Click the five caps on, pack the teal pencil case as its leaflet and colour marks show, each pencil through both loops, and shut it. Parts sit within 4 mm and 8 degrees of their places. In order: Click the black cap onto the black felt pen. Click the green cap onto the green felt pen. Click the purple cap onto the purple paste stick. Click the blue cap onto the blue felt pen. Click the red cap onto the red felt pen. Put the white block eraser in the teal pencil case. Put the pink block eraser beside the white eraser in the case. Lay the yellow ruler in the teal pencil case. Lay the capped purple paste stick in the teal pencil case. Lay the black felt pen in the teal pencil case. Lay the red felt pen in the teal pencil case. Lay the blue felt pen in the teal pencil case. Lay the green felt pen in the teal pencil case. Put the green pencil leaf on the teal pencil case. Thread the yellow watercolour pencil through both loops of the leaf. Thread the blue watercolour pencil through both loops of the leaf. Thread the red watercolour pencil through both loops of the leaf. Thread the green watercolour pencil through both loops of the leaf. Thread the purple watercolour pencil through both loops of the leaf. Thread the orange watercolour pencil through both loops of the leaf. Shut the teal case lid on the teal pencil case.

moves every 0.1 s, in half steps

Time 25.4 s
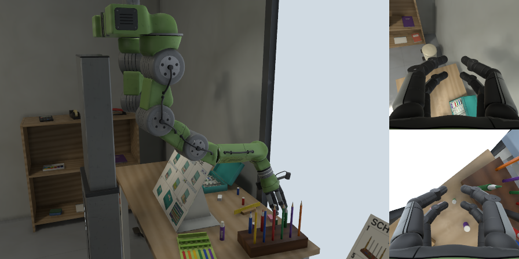C514 R589666569541591489474500404025t518480647i518521647m482521646r482479646e498590539 L472547744517567572597475500025t518521647i518480647m482480647r482520647e450568657

R499548497
R497556497
R498544499
R498526499
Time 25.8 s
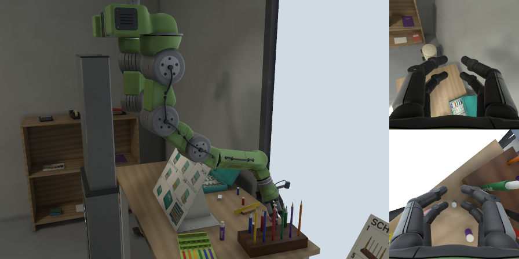C514 R589676569540591489473500404025t518480647i518521647m482521646r482479646e500592540 L472547745517567572597475500025t518521647i518480647m482480647r482520647e450568657

R498510499
hold
hold
R499498497
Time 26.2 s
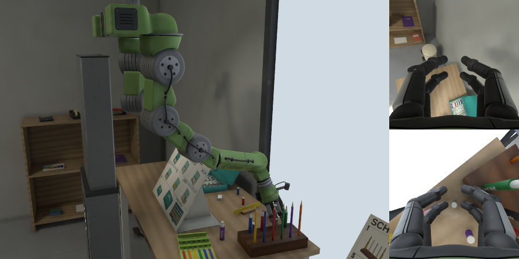C514 R589677569541591489474500404025t518480647i518521647m482521646r482479646e500592541 L471547744517567572597475500025t518521647i518480647m482480647r482520647e449568657

hold
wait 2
Rt500504500i500496500m500496501r500504501
hold
Rm500496501r500504501
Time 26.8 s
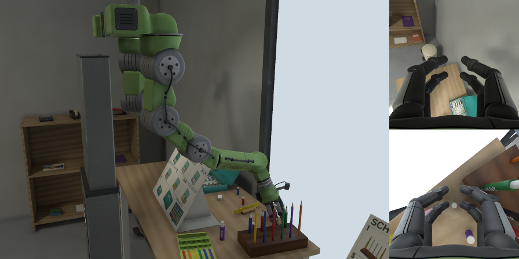C514 R589677569541591489474500404018t518483647i518518647m482518647r482482647e500592541 L472547744517567572597475500025t518521647i518480647m482480647r482520647e450568657

Rm500496501r500504501
Rm500495500r500505500
Rm500494499r500506499
Rm500493499r500507499
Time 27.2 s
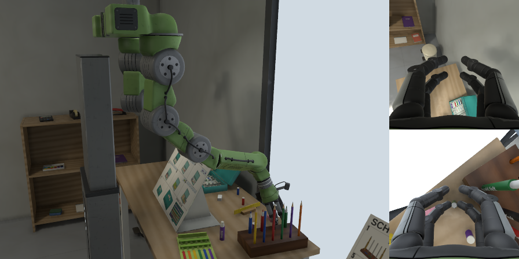C514 R589677569541591489474500404017t518484647i518517647m482513648r482487648e500592541 L472547744517567572597475500025t518521647i518480647m482480647r482520647e450568657

Rm500494499r500506499
Rm500493499r500507499
Rm500492497r500508497
Rm500491497r500509497
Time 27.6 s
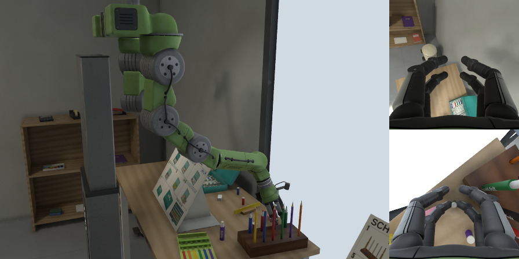C514 R589677569541591489474500404017t518484647i518517647m482512648r482488648e500592541 L472547744517567572597475500025t518521647i518480647m482480647r482520647e449568657

hold
R499496497
R499476497
R499450497
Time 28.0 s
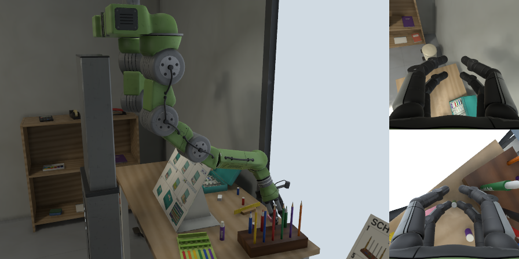C514 R589673569541591489474500404017t518484647i518517647m482512648r482488648e500592540 L472547745517567572597475500025t518521647i518480647m482480647r482520647e450568657

R500420496
R501402494
R502390492
R503388493
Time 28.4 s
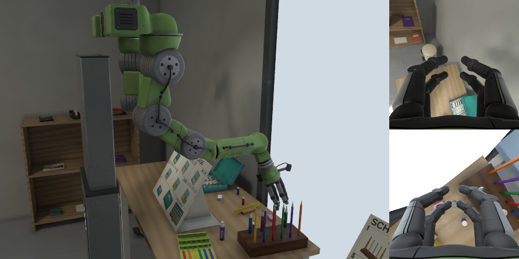C514 R589654568541591489474501403017t518484647i518517647m482512648r482488648e496588538 L471547744517567572597475500025t518521647i518480647m482480647r482520647e449568657

R504386491
R504384491
R503384488
R504386486
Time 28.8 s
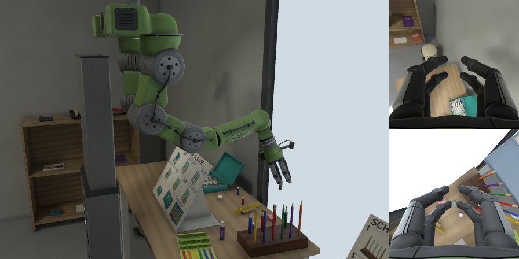C514 R590630566541591489474501403017t518484647i518517647m482512648r482488648e496582537 L472547745517567572597475500025t518521647i518480647m482480647r482520647e450568657

R507386479
R511390467
R512394455
R512410446
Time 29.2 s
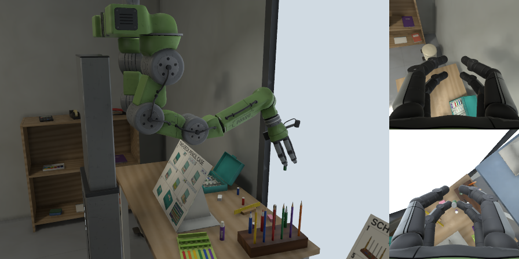C514 R592609560541591489474501403017t518484647i518517647m482512648r482488648e498575537 L472547745517567572597475500025t518521647i518480647m482480647r482520647e450568657

R509474451
R504546462
R500598476
R500610485
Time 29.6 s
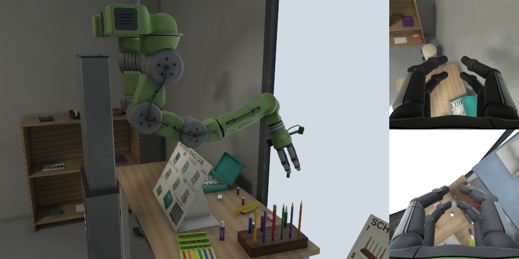C514 R593619553540591489474500404017t518484647i518517647m482512648r482488648e498577535 L472547744517567572597475500025t518521647i518480647m482480647r482520647e450568657

R499610488
R498604490
R497582492
R498556495
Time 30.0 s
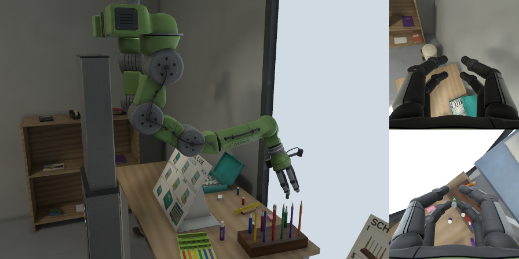C514 R593637552540591489473500404017t518484647i518517647m482512648r482488648e495584534 L472547744517567572597475500025t518521647i518480647m482480647r482520647e450568657

R499528497
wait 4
L499498497
hold
hold
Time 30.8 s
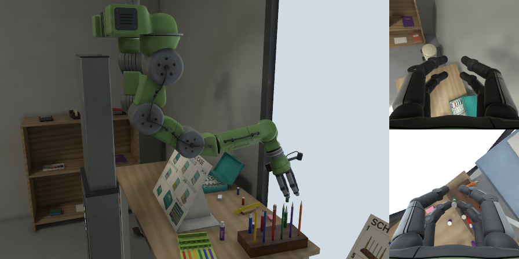C514 R593640552541591489474500404017t518484647i518517647m482512648r482488648e495585533 L472547744517567572597475500025t518521647i518480647m482480647r482520647e450568657

R499512497
R496526498
R496532498
R498530499
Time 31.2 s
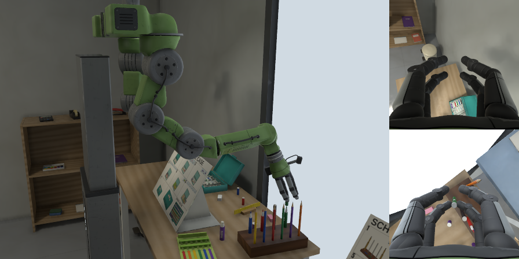C514 R593644552540591489474500404017t518484647i518517647m482512648r482488648e495586533 L472547744517567572597475500025t518521647i518480647m482480647r482520647e450568657

R499530497501500498500
R499532497
R499520497
R498508499
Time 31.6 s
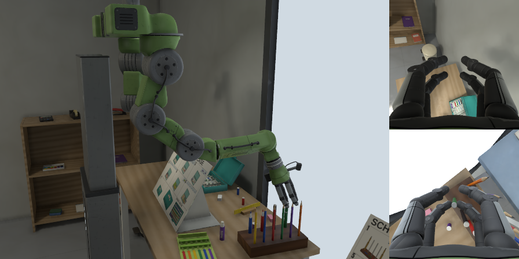C514 R593650552541591489473500404017t518484647i518517647m482512648r482488648e495588533 L472547744517567572597475500025t518521647i518480647m482480647r482520647e450568657

hold
hold
R499498497m500497499r500503499
Rm500499500r500501500
Rt500499500i500501500m500501500r500499500
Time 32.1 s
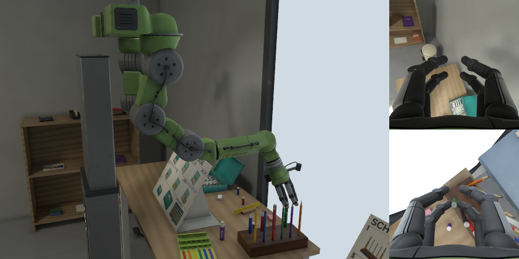C514 R593650552541590489474500404017t518484647i518517647m482512648r482487649e495588533 L472547744517567572597475500025t518521647i518480647m482480647r482520647e450568657

Rt500498500i500502500m500501500
Rt500497500i500503500m500502499r500498499
Rt500497500i500503500m500502500r500498500
Ri500503500m500503500r500497500
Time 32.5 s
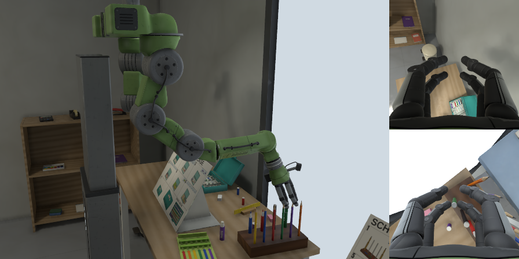C514 R593650552541591489474500404022t518481647i518519647m482514648r482486648e495588533 L472547744517567572597475500025t518521647i518480647m482480647r482520647e450568657

Rt500499500i500501500m500505499r500495499
Rt500501500i500499500m500505499r500495499
Ri500498500m500503499r500497499
hold
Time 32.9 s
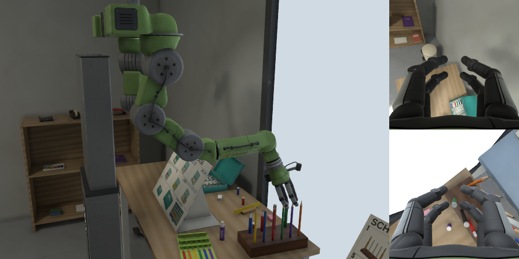C514 R593650552541591489474500404022t518481647i518519647m482519647r482481647e495588533 L472547744517567572597475500025t518521647i518480647m482480647r482520647e450568657

hold
R499486497t500505500i500495500m500494500r500506500
R499476497i500495500
R499470497t500505500i500494500m500494500r500506500
R499476497t500505500i500494500m500494500r500507500
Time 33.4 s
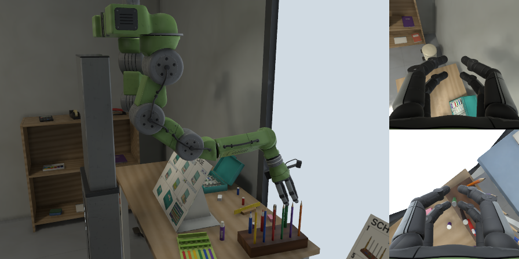C514 R593646552541590489474500404012t518486647i518514647m482514647r482486647e494587533 L472547744517567572597475500025t518521647i518480647m482480647r482520647e450568657

R501486498501500507500t500505500i500494500m500494500r500506500
R502496496504500515500t500505500i500494500m500494500r500507500
R503502497507500523500t500505500i500494499m500494499r500506499
R504506495509500528500t500505500
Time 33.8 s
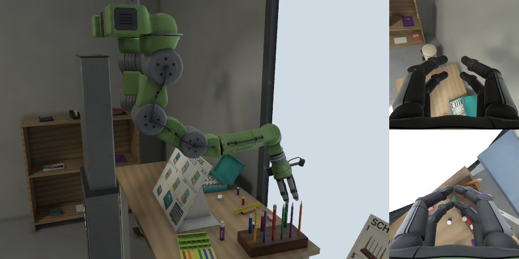C514 R593645552533594491474500404000t518492647i518507647m482507647r482493647e499585534 L472547744517567572597475500025t518521647i518480647m482480647r482520647e450568657

R506504496510500531500t500503499i500495498m500494498r500506498
R506504496509500533500t500506497i500490496m500489495r500512495
R503504497508500530500t500503498i500493497m500492497r500508497
R502502496507500528500i500494498
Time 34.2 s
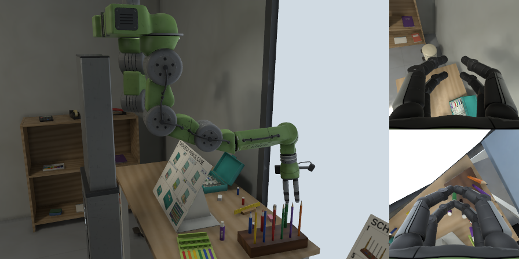C514 R594647552511599497474500404000t518494646i518506646m482506647r482495647e512580535 L472547744517567572597475500025t518521647i518480647m482480647r482520647e450568657

R501502498506500520500
R501500498504500515500m500493497
R499504497r500506497
R499508497m500494497
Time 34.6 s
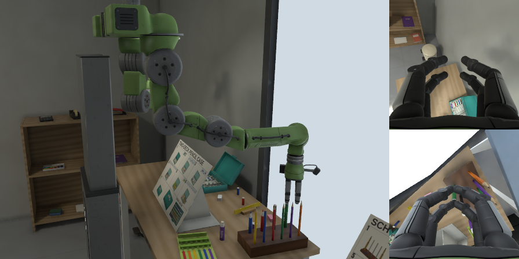C514 R594647551500600500474500404000t518493647i518506647m482506647r482494647e519576536 L472547744517567572597475500025t518521647i518480647m482480647r482520647e449568657

R498514499i500495498
R496518498
hold
Rr500505498
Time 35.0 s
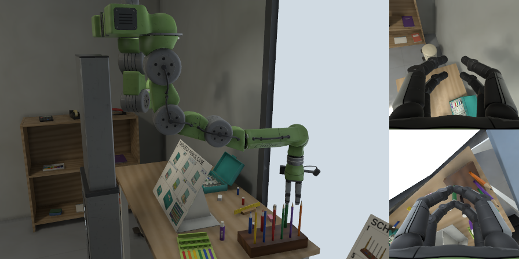C514 R594648552500600500474500404000t518493647i518506647m482507646r482495646e520577536 L471547745517567572597475500025t518521647i518480647m482480647r482520647e449568657

Rt500503498m500494498
hold
Ri500496498
R495514496t500503499
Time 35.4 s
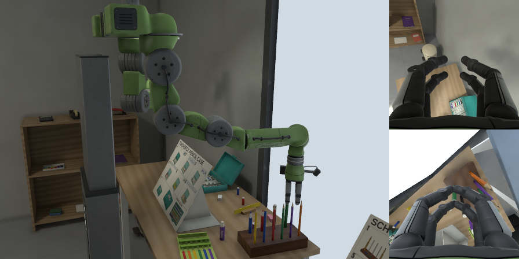C514 R595648552500600500474500404000t518493646i518505646m482507646r482494646e520576536 L471547745517567572597475500025t518521647i518480647m482480647r482520647e450568657

hold
Rm500495498r500505498
R495510496r500504498
R495492496t500497499i500502499m500501499r500498499
R491470500500502500500t500488500i500512500m500512500r500488501
R474448519500508500500t500483501i500519501m500519501r500481501
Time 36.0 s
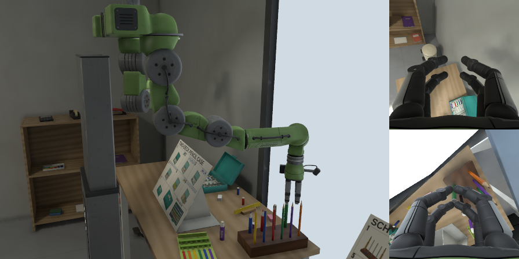C514 R594646552500600500473500404003t518489646i518508646m482509646r482491646e519576536 L472547744517567572597476500025t518521647i518480647m482480647r482520647e450568657

R445446539500516500500t500486501i500517501m500517501r500483501
R422468550498522499500t500493500r500490500
R412498552498526499500i500504500m500503500
R416536545500524500500i500501500r500499500
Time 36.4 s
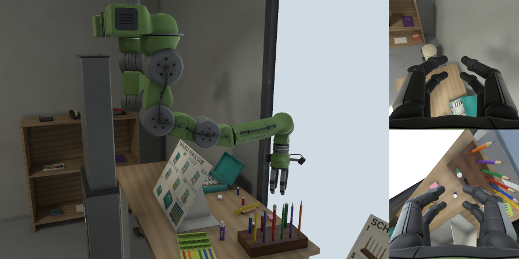C514 R581640561501600500460500408033t518475647i518525647m482525647r482475646e507578537 L471547744517567572597475500025t518521647i518480647m482480647r482520647e449568657

R424564536501520503500
R436584525501518503500r500501500
R443590518500516500500
R448590513500514500500t500501500i500499500m500499500
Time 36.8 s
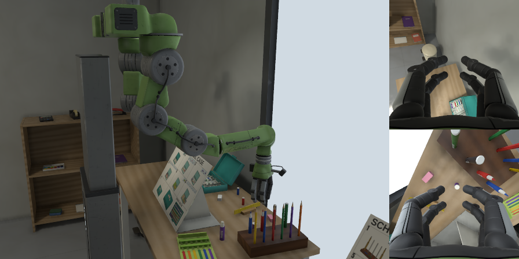C514 R567655567500600499448499414033t518475647i518525647m482525647r482475646e497586536 L472547745517567572597475500025t518521647i518480647m482480647r482520647e450568657

R451584511503512499500
R464564507503508499500
R474544504503506499500
R488522501
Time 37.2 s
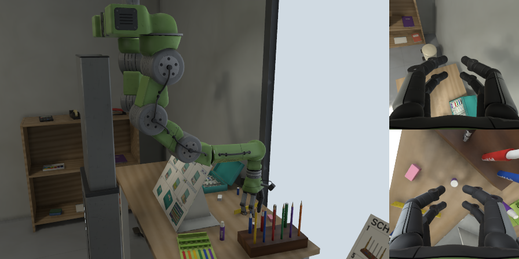C514 R560669569500600500443500418032t518476646i518524647m482524647r482476646e492591535 L472547744517567572597475500025t518521647i518480647m482480647r482520647e450568657

hold
hold
hold
hold
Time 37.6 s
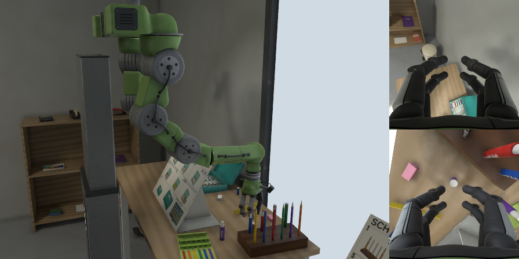C514 R559670569500600500442500418032t518476646i518524647m482524647r482476646e492591535 L472547745517567572597475500025t518521647i518480647m482480647r482520647e450568657

hold
hold
R498524499
R498550499
R498558499499500502500
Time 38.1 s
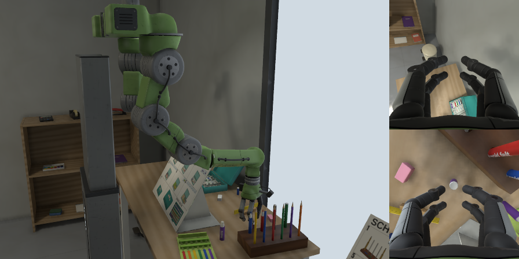C514 R559677569500600500442500418032t518476646i518524647m482524647r482476646e493592535 L472547744517567572597475500025t518521647i518480647m482480647r482520647e450568657

R499546497
R499526497
hold
hold
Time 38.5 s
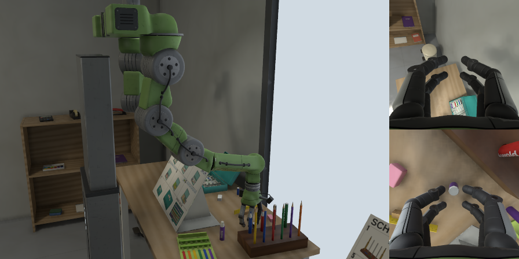C514 R559681569499600500442499418032t518476646i518524647m482524647r482476646e494593536 L472547745517567572597475500025t518521647i518480647m482480647r482520647e450568657

hold
hold
hold
hold
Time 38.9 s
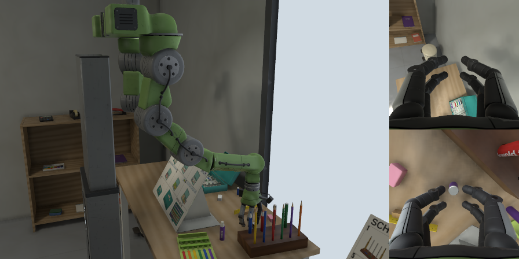C514 R559681569500600500442500418032t518476646i518524647m482524647r482476646e494593536 L472547745517567572597475500025t518521647i518480647m482480647r482520647e450568657

hold
R501500498
hold
hold
hold
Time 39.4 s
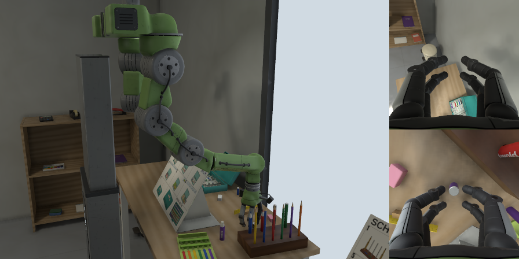C514 R559681569500600500442500418032t518476646i518524647m482524647r482476646e494593536 L472547745517567572597475500025t518521647i518480647m482480647r482520647e450568657

Rt500505500i500495500m500495500r500505500
hold
Rt500505500i500494500m500495500
Rt500505500i500494500m500495500r500505500
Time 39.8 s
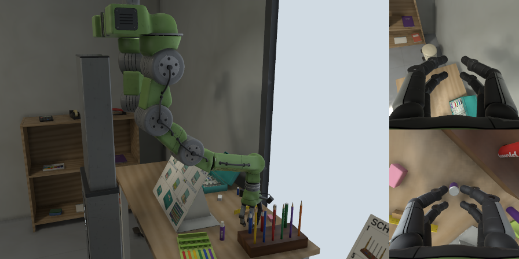C514 R559681569500600500442500418021t518482646i518518647m482519647r482480646e494593536 L472547745517567572597475500025t518521647i518480647m482480647r482520647e450568657

Rt500505500i500494500m500495500r500505500
Rt500505500i500494500m500495500r500505500
Rt500499500i500499500m500495500r500505500
Rt500499500m500495500r500505500
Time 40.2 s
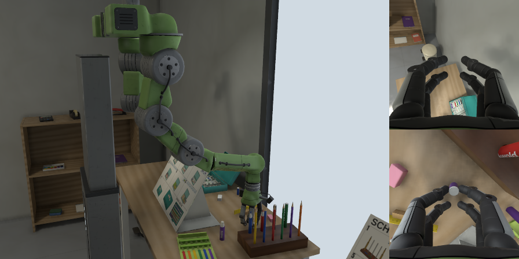C514 R559681569500600500442500418016t518483647i518516648m482513647r482486647e494593536 L472547745517567572597475500025t518521647i518480647m482480647r482520647e450568657

Rm500495500r500505500
Rm500495500r500505500
Rm500495500r500505500
Rm500495500r500505500
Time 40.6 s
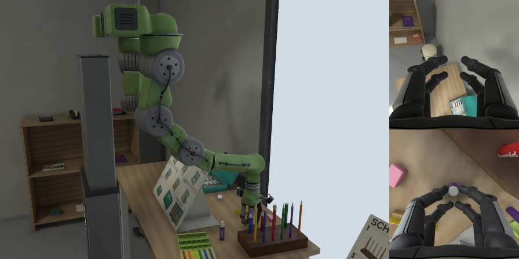C514 R559681569500600500442500418017t518483647i518516647m482508647r482492647e494593536 L472547745517567572597475500025t518521647i518480647m482480647r482520647e450568657

Rt500502500i500498499m500498500r500503500
Rt500506498i500492497m500494497r500505497
Rt500509496i500486495m500489494r500510494
Rt500511495i500483493m500486492r500513492
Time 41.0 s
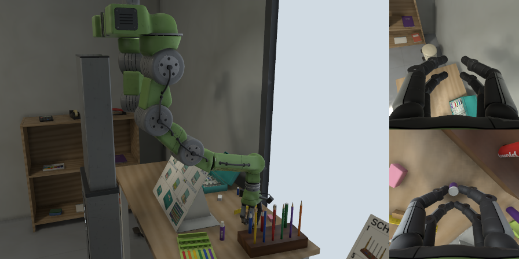C514 R559681569500600500442500418014t518485646i518514647m482505646r482494646e494593536 L472547745517567572597475500025t518521647i518480647m482480647r482520647e450568657

Rr500513494
hold
hold
R498478499
R497456497500502500500
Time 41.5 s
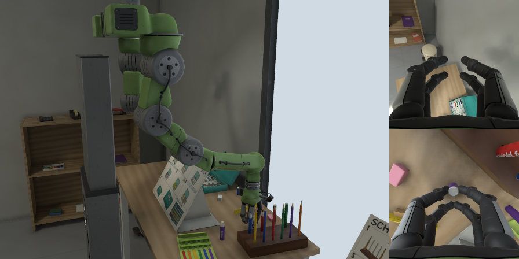C514 R559679569500600500442500418013t518485646i518514647m482505645r482494645e494593536 L472547745517567572597475500025t518521647i518480647m482480647r482520647e450568657

R486442492500512500500
R474444484500524500500
R465448480500532500500
R463452476500536500500
